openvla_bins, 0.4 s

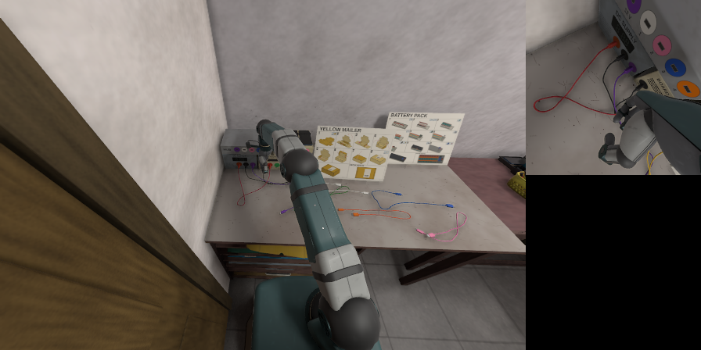R 11 -1 887, 14 99 4, -12 -2 99, 13, tips 17 27 106, 17 67 108, 6 43 74. Base. Camera 757, 0 -68 -74

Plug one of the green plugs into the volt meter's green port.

163 143 115 103 212 180 35 128 128 128 128 128 128 128 128 128 128 128 128
